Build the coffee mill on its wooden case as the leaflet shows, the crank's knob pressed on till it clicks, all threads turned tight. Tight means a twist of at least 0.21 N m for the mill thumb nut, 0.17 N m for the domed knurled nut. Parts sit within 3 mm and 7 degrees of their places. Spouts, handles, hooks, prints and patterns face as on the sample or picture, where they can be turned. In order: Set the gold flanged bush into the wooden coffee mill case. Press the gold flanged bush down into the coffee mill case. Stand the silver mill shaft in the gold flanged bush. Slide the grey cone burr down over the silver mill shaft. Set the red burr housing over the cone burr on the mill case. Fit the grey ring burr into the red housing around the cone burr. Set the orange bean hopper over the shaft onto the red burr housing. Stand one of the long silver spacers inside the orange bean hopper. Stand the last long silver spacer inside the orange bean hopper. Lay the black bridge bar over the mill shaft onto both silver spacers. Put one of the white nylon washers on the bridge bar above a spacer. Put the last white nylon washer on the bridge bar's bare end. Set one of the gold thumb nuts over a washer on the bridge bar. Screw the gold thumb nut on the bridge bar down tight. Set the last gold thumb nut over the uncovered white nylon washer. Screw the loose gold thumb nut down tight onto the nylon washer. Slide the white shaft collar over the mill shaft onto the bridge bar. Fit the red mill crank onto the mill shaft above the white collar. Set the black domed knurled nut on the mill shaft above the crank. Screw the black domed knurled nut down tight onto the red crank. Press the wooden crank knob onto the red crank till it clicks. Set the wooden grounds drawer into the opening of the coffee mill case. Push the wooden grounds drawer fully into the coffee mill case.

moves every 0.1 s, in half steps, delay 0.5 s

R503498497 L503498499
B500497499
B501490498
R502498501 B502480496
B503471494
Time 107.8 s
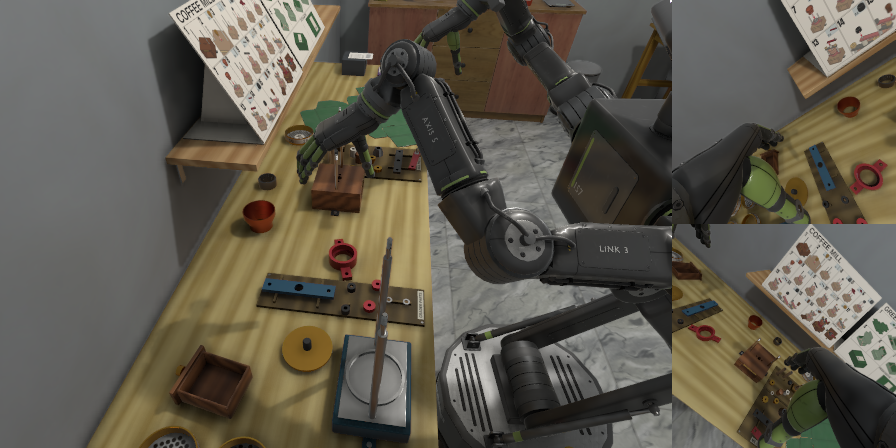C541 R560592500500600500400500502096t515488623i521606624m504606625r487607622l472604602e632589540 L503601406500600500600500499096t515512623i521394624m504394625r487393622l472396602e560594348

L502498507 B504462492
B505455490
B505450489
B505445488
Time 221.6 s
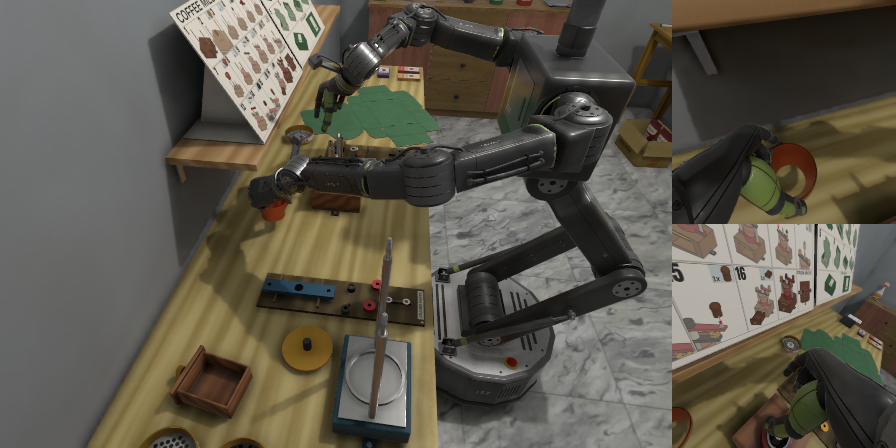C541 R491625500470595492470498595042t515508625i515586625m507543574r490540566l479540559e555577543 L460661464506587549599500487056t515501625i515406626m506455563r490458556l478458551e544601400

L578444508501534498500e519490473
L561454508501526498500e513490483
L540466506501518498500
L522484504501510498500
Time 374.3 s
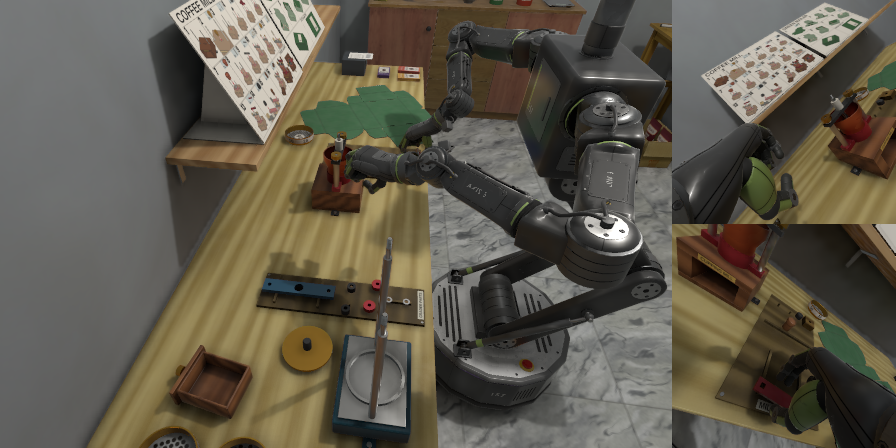C541 R565679538500600500404500529033t515523624i524571625m507571625r490540566l478539560e606605602 L513632442459587529570550449013t517473606i518434608m506456574r490460566l478461560e595599354

Rt500504500i500494500m500495500
Rt500503500i500494500m500495500
Rt500503500i500494500m500495500
Rt500503500i500494500m500495500
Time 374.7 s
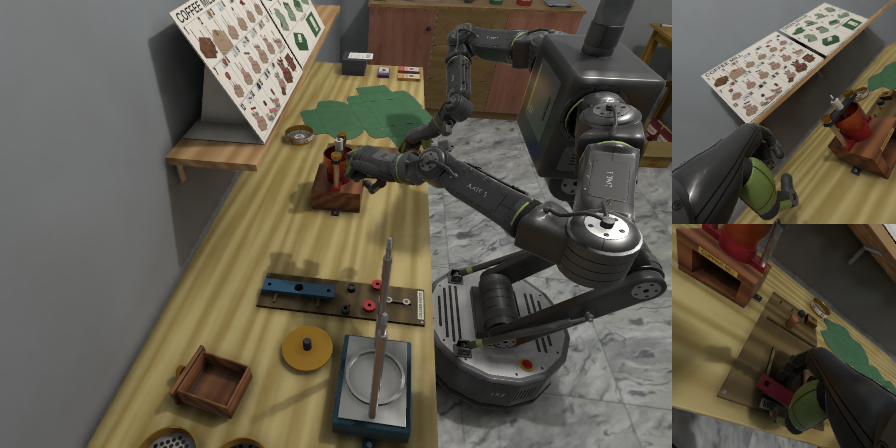C541 R565681538500600499404500529033t515523624i524571625m506571625r490540566l478539560e605607602 L513632442459587529570550449013t517473606i518434608m506456574r490460566l478461560e595599354

Rt500499500i499499500m500499500
Rt501510497i499495498m500496498r500500499l500501499
Rt502521493i498491496m499492496r500500497l501500497
Rt503528490i498487495m499488494l501500497
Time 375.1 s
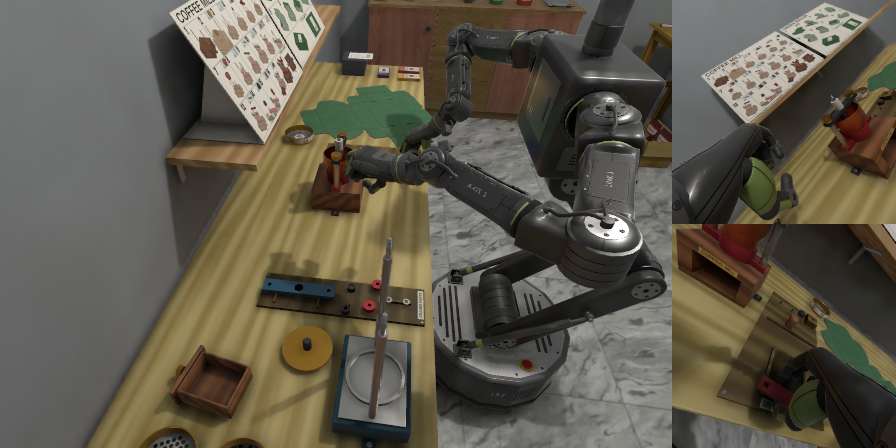C541 R565681538500600499404500529021t515528624i524563626m506564625r490540566l478539560e605607602 L513632442459587529570550449013t517473606i518434608m506456574r490460566l478461560e595599354

Ri498487495r500500497l501501497
Ri498486495m499488495r500500497l501501497
hold
Rr500500497l500500498
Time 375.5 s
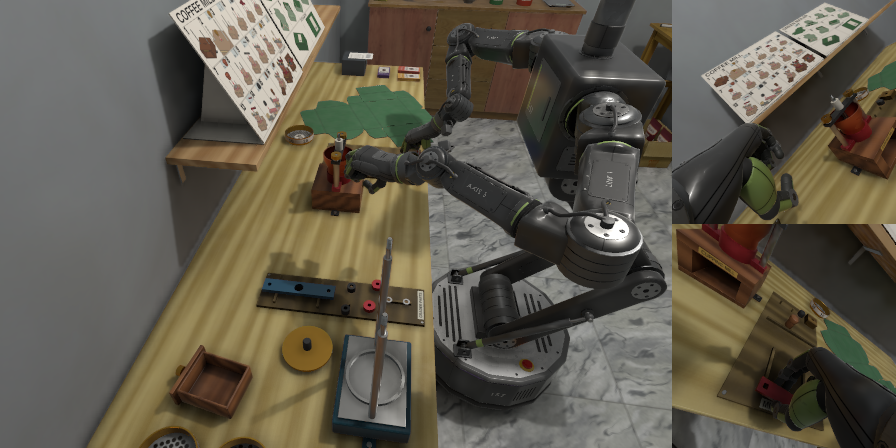C541 R565681538500600499404500529018t515528624i524561625m507562625r490540565l478539559e605606602 L513632442459587529570550449013t517473606i518434608m506456574r490460566l478461560e595599354

hold
R502494501r500501497l500500498
R502478501
R502458501
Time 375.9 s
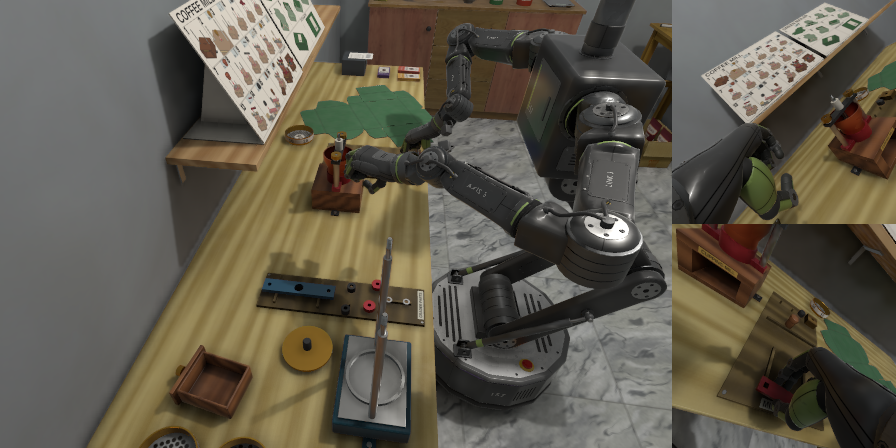C541 R565681538500600499404500529016t515530624i524561625m506561625r490540561l479540555e605607602 L513632442459587529570550449013t517473606i518434608m506456574r490460566l478461560e595599354

R495436496r500501499l500501499
R483420489e486456497
R458426476500498500500
R437436464500496500500r499501499l500501499
R428442458500494500500
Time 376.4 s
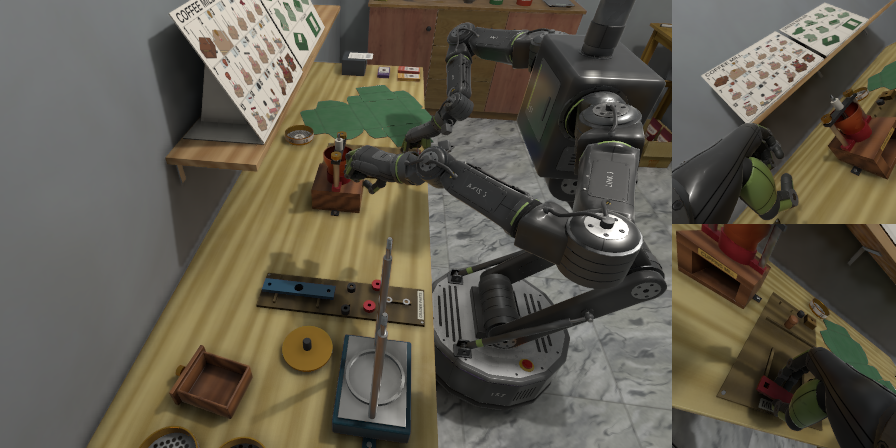C541 R565680538500600499404500529016t515530624i524561625m506561625r490541558l479540553e606606602 L513632442459587529570550449013t517473606i518434608m506456574r490460566l478461560e595599354

R427444460500494500500
R427446460500496500500
R427444460500496500500e454466457
R427444460500494500500e458466457
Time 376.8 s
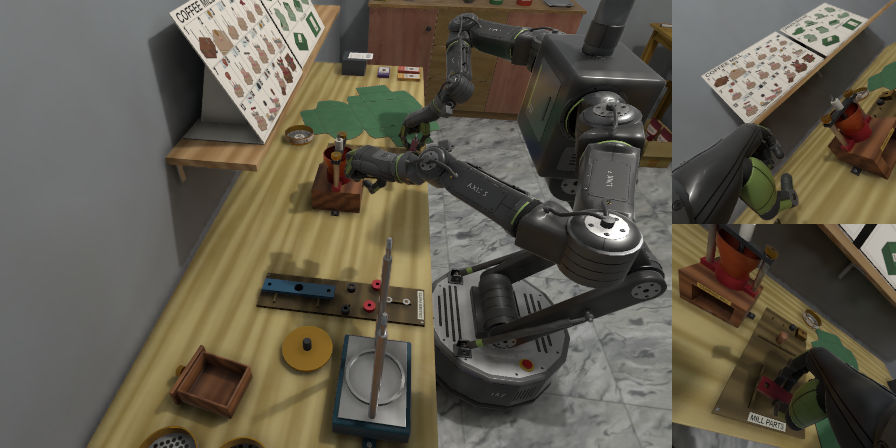C541 R560665535500600499404500529016t515530624i524560625m505561625r490542557l478541552e603598601 L513632442459586529570550449013t517473606i518434608m506456574r490460566l478461560e595599354

R427444460499494502500e463470456
R427446460497496501500
R427444460498496499500
R427446460500496500500
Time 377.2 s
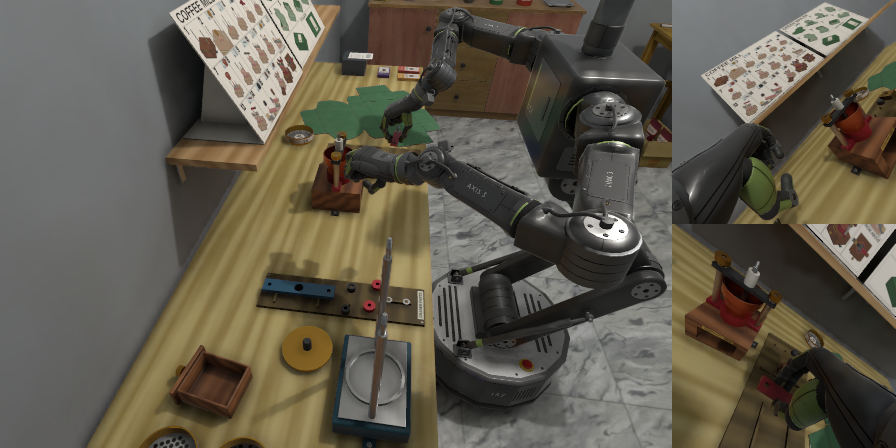C541 R544653526500600500403501525016t515530624i524560625m505561625r490542556l478542551e592592593 L513632442459587529570550449013t517473606i518434608m506456574r490460566l478461560e595599354

R427446460499496502500
R432450464499494502500
R439458469
R457484478500498500500e481492459
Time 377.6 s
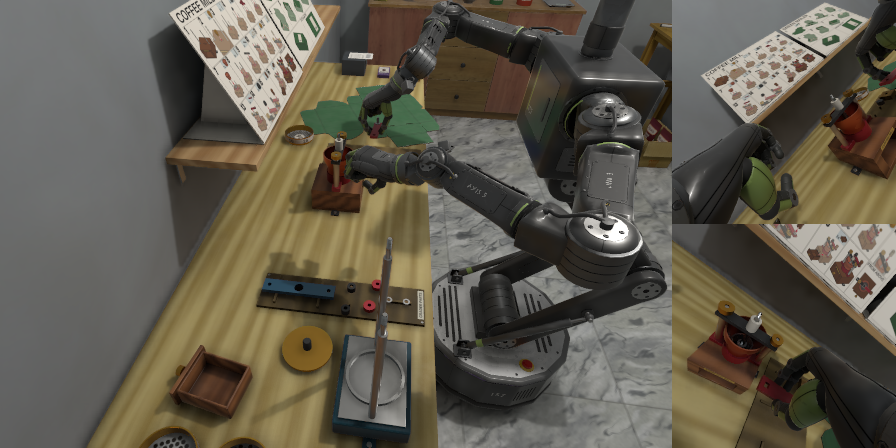C541 R527641517501600499402501522016t515530624i524560625m505561625r489542556l478542551e583585583 L513632442459587529570550449013t517473606i518434608m506456574r490460566l478461560e595600354

R479512488e491502479
R492514499499500502500
R501506503
R503498503
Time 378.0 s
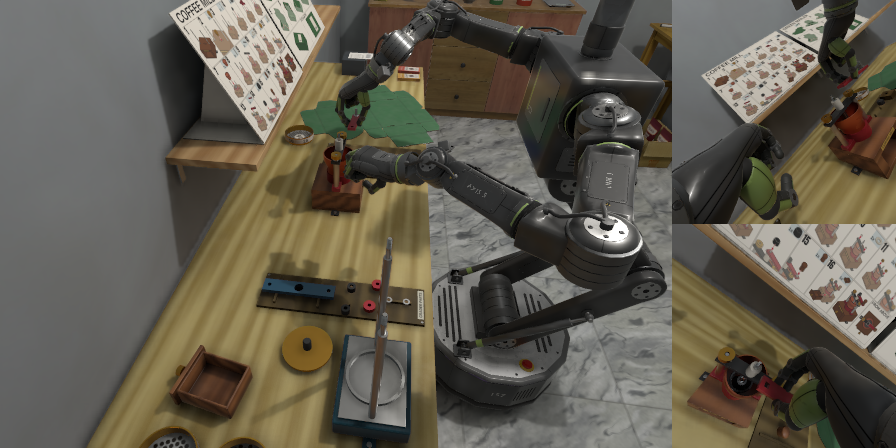C541 R511629507501600500402501518016t515530624i524560625m505561625r489542556l478542551e575581571 L513632442459587529570550449013t517473606i518434608m506456574r490460566l478461560e595599354

hold
hold
hold
hold
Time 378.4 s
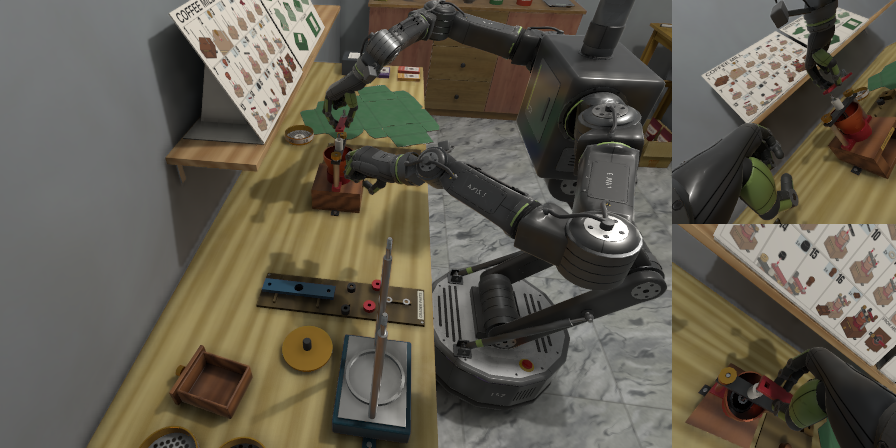C541 R504629504501600500401501517016t515530624i524560625m505561625r489542556l478542551e573581565 L513633442459587529570550449013t517473606i518434608m506456574r490460566l478461560e595599354

hold
R505498504
hold
hold
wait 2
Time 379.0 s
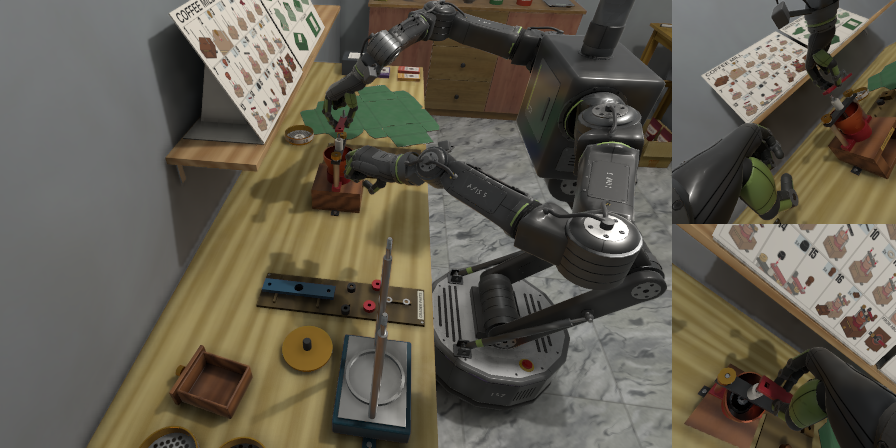C541 R504629504501600499401501517016t515530624i524560625m505561625r489542556l478542551e573581565 L513632442459586529570550449013t517473606i518434608m506456574r490460566l478461560e595599354

R502498501502500501500
R502498501504500501500
R502496501504500501500
R502496501
R502498501504502501500
hold
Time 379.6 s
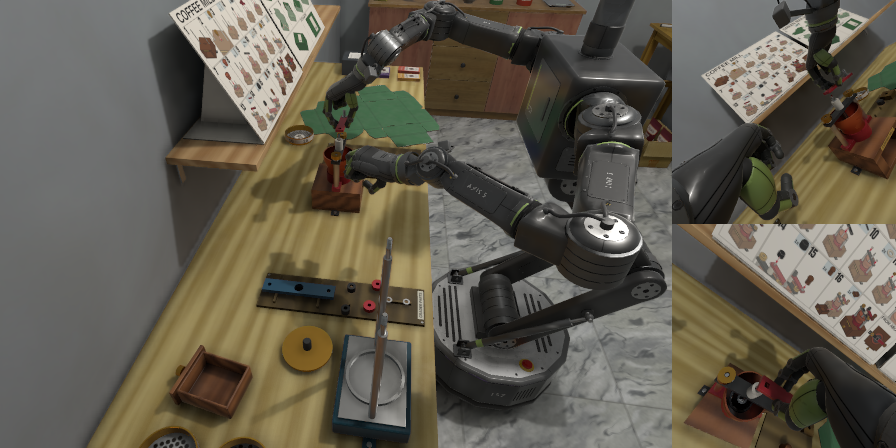C541 R504630504501600500401501517016t515530624i524560625m505561625r489542556l478542551e573581565 L513632442459586529570550449013t517473606i518434608m506456574r490460566l478461560e595599354

R502498501504500501500
R502498501504500501500
hold
R502498501502502501500
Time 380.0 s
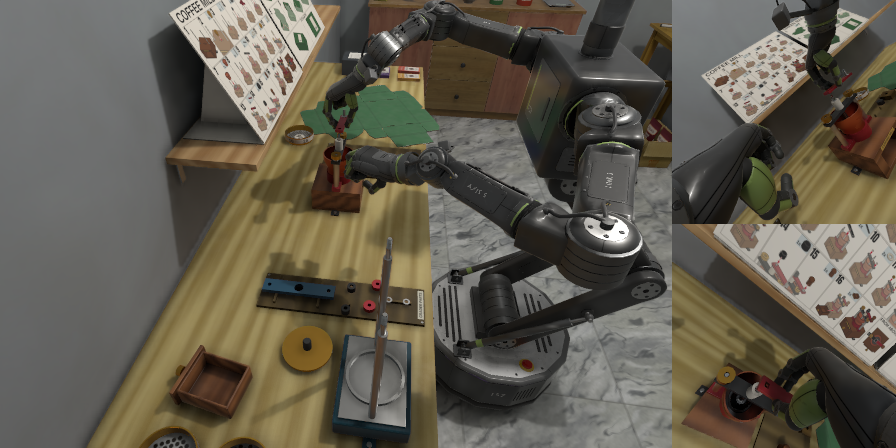C541 R504630504500600502402500517016t515530624i524560625m505561625r489542556l478542551e573580564 L513632442459586529570550449013t517473606i518434608m506456574r490460566l478461560e595599354

R502498501504502501500
R502498501504500501500
R504498501504500501500
R504498501504502501500i497485495r500501499
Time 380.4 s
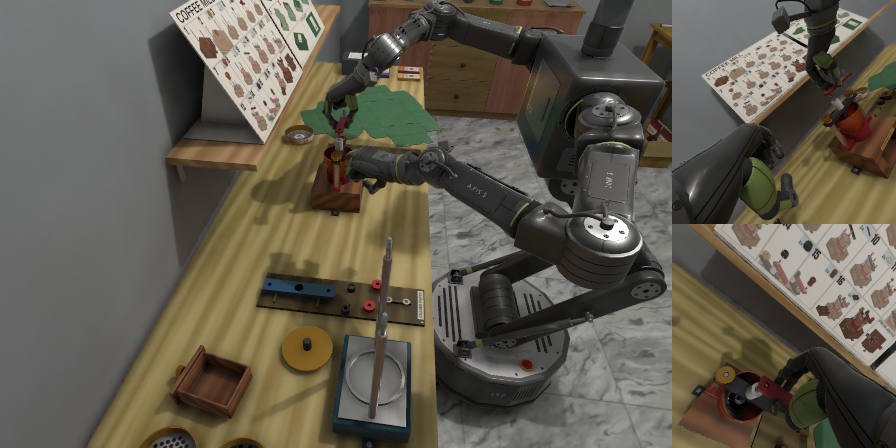C541 R504630504499600505402498518016t515530624i524560625m505561625r489542556l478542551e572580563 L513632442459586529570550449013t517473606i518434608m506456574r490460566l478461560e595599354

R502498501
R501500503502500501500
R501504503502500501500
R502506501
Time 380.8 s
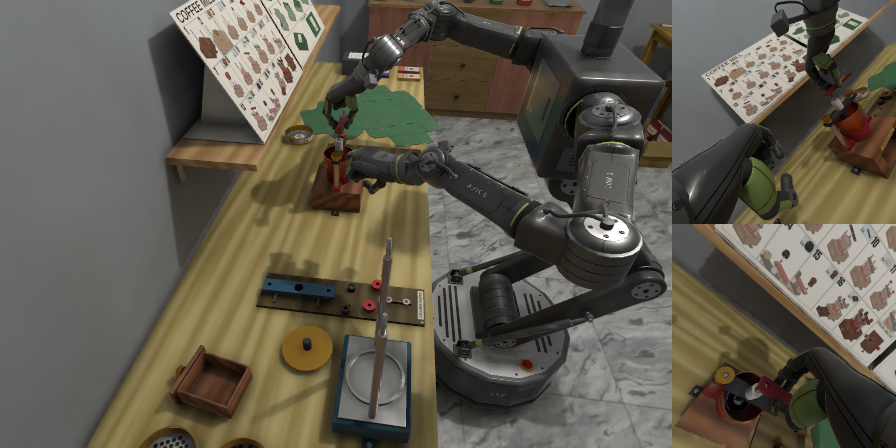C541 R504630504498600507402497519016t515530624i524560625m505561625r489542556l478542551e572580562 L513632442459586529570550449013t517473606i518434608m506456574r490460566l478461560e595599354

R502506501
R504508501
R504508501
R504504501
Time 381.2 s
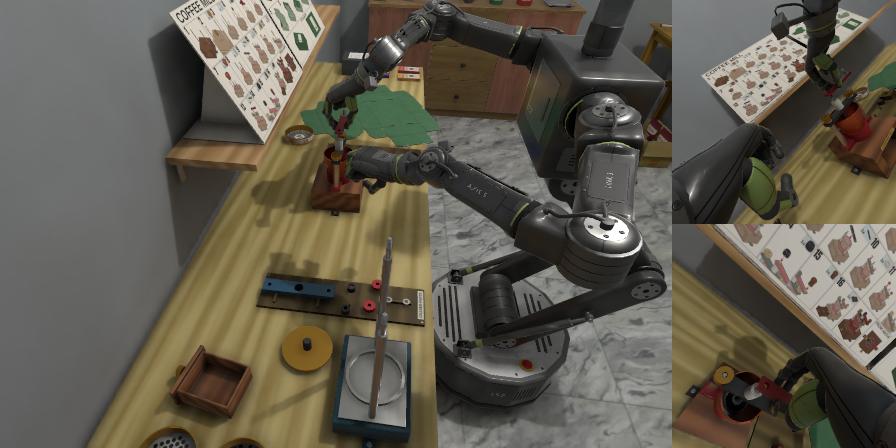C541 R504630504498600509402496519016t514529624i524560626m505561625r490543556l478542551e571580561 L513632442459586529570550449013t517473606i518434608m506456574r490460566l478461560e595599354

R502500501
hold
R501498503
hold
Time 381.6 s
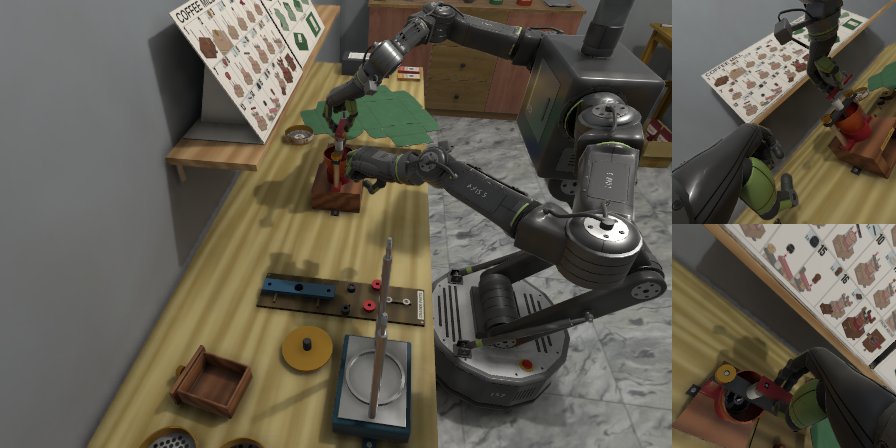C541 R504633504498600510402496519016t514529624i524560626m505561625r490543556l478542551e571581561 L513632442459586529570550449013t517473606i518434608m506456574r490460566l478461560e595599354

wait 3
R503498503499502502500
R503498503499502504500
R503500503
R503502503
R502506501
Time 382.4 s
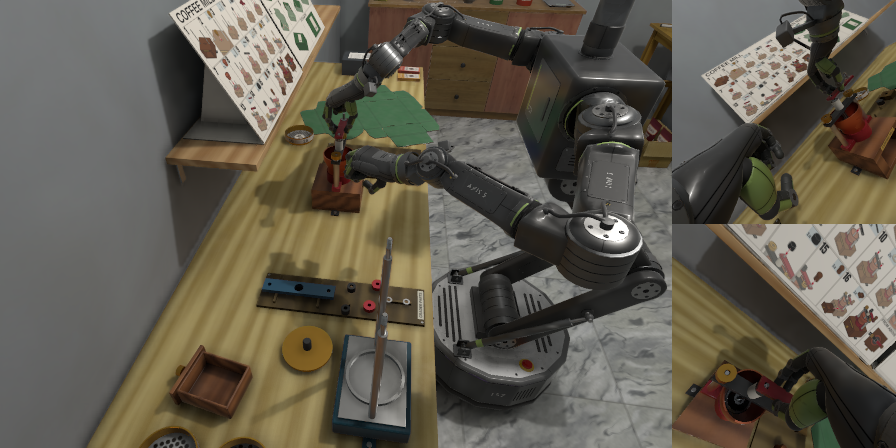C541 R504633504498600509402496519016t514529624i524560626m505561625r490543556l478542551e571581561 L513632442459586529570550449013t517473606i518434608m506456574r490460566l478461560e595599354

R502508501
R502506501
R504502501
hold
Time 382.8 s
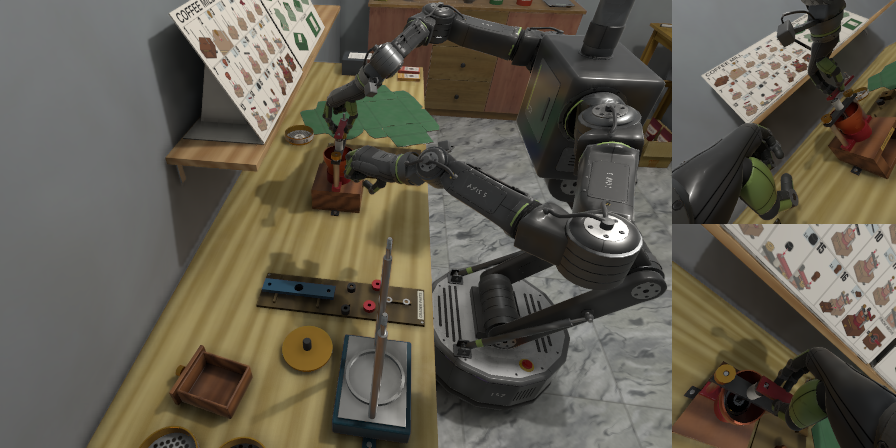C541 R504634504496600509402495520016t514529624i524560626m505561625r490543556l478542551e571581562 L513632442459586529570550449013t517473606i518434608m506456574r490460566l478461560e595599354

hold
R501498503
Rt502520494i497489496m500491496
Rt501507499i499496499m500497499
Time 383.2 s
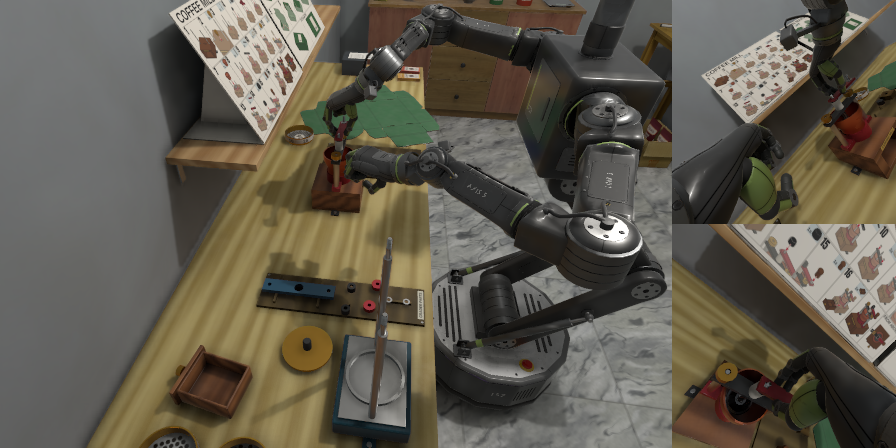C541 R504635504496600509402495520016t514529624i524560626m505561625r490543556l478542551e571583562 L513632442459586529570550449013t517473606i518434608m506456574r490460566l478461560e595599354

Rt500499500i500501500m500501500
Rt500497500i501503500m500503500
Rt500495499i500505499m500506500
Rt501495500i500508499m500506500r500498504l501498504
Rt501499500i500506500r500499504l500499503
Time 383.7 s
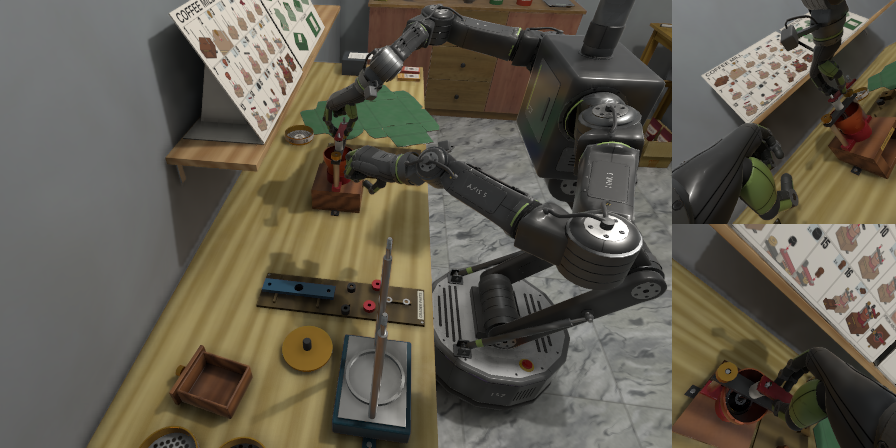C541 R504636504496600509402495520017t514529624i524560626m506561625r490543556l478542551e571583562 L513632442459586529570550449013t517473606i518434608m506456574r490460566l478461560e595599354

Rr500498507l501498506
R502496501m501501500l500499503
R502484501i499499500r500500503l500500503
R504470501r500500502l500500502
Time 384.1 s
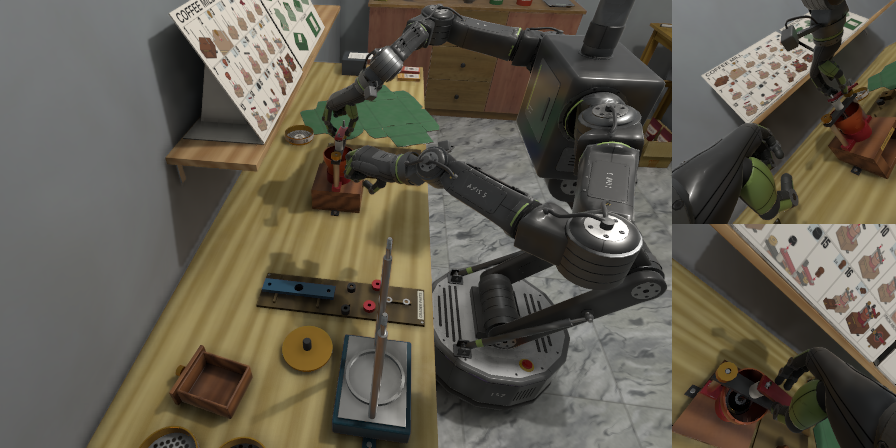C541 R504636504496600509402495520025t514525624i524565625m506565625r490543556l478542551e571583562 L513632442459586529570550449013t517473606i518434608m506456574r490460566l478461560e595599354

R504458501r500500502
R503454503r500500502e504476500
R501460503l501500501e503476497
R502472501r500500501
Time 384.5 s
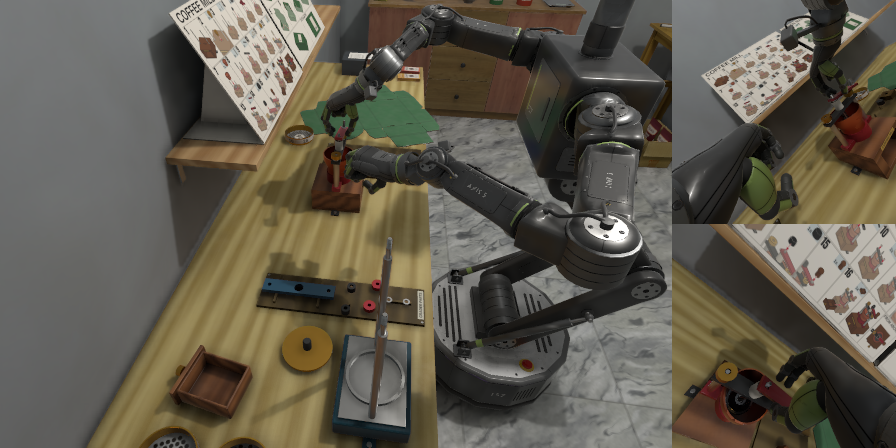C541 R504635504496600509402495520029t515525624i524569625m506568625r490540563l478539557e571583562 L513632442459586529570550449013t517473606i518434608m506456574r490460566l478461560e595599354

R502484501
hold
hold
hold
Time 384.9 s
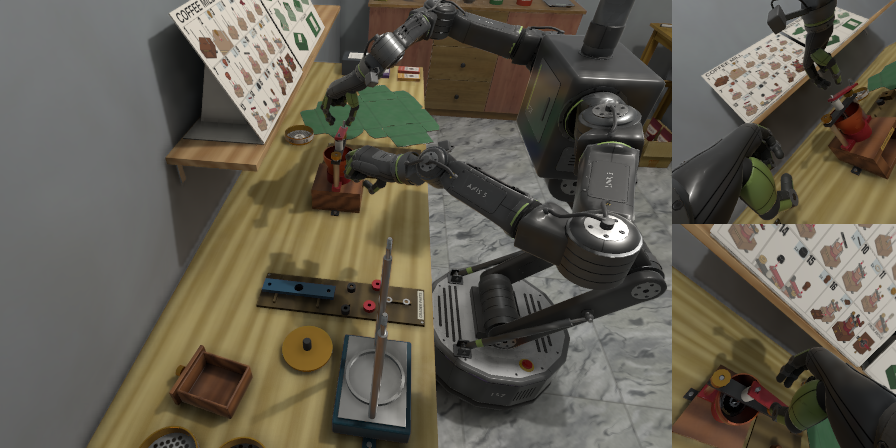C541 R504626504496600509402494520029t515525624i523568625m507569625r490541565l478539559e572579562 L513632442459586529570550449013t517473606i518434608m506456574r490460566l478461560e595599354

Rt500499501i500502501
Rt500491502i499511502m499493496
Rt500479502i496524502m498479478
Rt500470499i495531498m499478463
Rt500473497i494524496m503487461
Ri495512496m501496478
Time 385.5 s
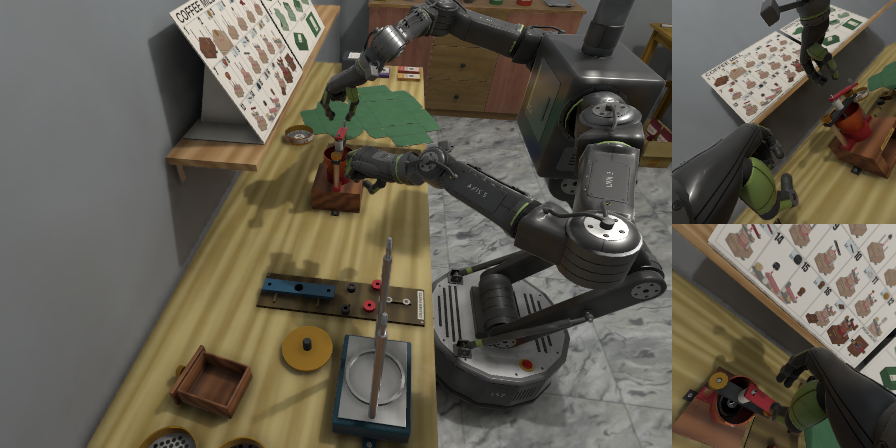C541 R504624504496600509402495520029t515525624i523569625m507569625r490541566l479539559e572576561 L513632442459587529570550449013t517473606i518434608m506456574r490460566l478461560e595599354

R503498503497500501500m500497490
Rm500499494
Ri500501500
R502496501t500501500i500499501
